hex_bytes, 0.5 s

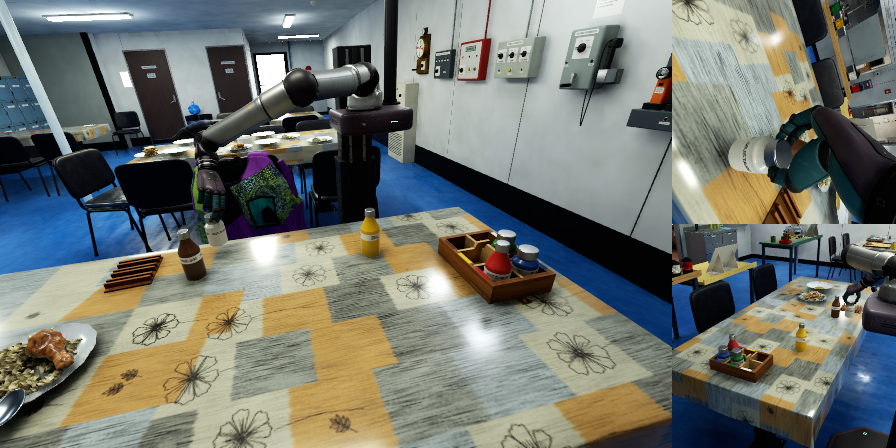R -405 364 845, -29 93 -22, 60 0 -80, 35, tips 16 19 124, 24 70 125, 6 69 125, -10 41 57, -22 42 51. Base. Camera 1256, -3 44 90, 100 6 0

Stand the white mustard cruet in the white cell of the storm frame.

8438F65DD7C3806762C928008008008008008008008008008058167F5800800800800800800
